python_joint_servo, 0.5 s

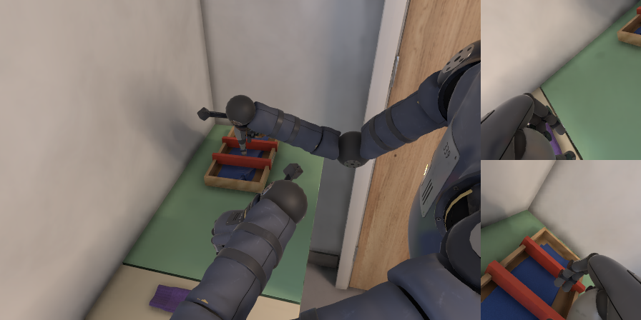R joints 35 15 -22 90 -19 -115 77, 583 -304 866, 3 -8 -100, 28 -96 9, 44, tips 15 17 124, 23 76 125, 7 77 125, -10 41 61, -21 40 55. L joints 69 38 -91 132 31 -89 95, 424 67 882, 0 -9 -100, -100 2 0, 13, tips 15 -27 125, 15 -67 125, 6 -43 74, -10 -40 66, -22 -39 59. Torso joints 677. Base. Camera 196 466 1444, 38 -71 -59, -90 -43 -6
right.servo_j([0.614, 0.256, -0.390, 1.573, -0.340, -2.002, 1.336])
right.gripper.move(0.044)
right.move_thumb(0.015, 0.017, 0.124)
right.move_index(0.023, 0.076, 0.125)
right.move_middle(0.007, 0.077, 0.125)
right.move_ring(-0.010, 0.041, 0.061)
right.move_little(-0.021, 0.040, 0.055)
left.servo_j([1.199, 0.661, -1.588, 2.306, 0.539, -1.547, 1.663])
left.gripper.move(0.013)
left.move_thumb(0.015, -0.027, 0.125)
left.move_index(0.015, -0.067, 0.125)
left.move_middle(0.006, -0.043, 0.074)
left.move_ring(-0.010, -0.040, 0.066)
left.move_little(-0.022, -0.039, 0.059)
torso.move(0.677)
base.move(0.000, 0.000, 0.000)

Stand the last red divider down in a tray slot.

right.servo_j([0.430, 0.194, -0.340, 1.952, -0.579, -2.008, 1.013])
right.gripper.move(0.047)
right.move_thumb(0.015, 0.016, 0.124)
right.move_index(0.023, 0.078, 0.125)
right.move_middle(0.007, 0.078, 0.125)
right.move_ring(-0.010, 0.041, 0.065)
right.move_little(-0.021, 0.040, 0.058)
left.servo_j([1.199, 0.661, -1.588, 2.306, 0.538, -1.546, 1.663])
left.move_index(0.015, -0.067, 0.126)
left.move_middle(0.006, -0.043, 0.075)
left.move_little(-0.021, -0.039, 0.058)
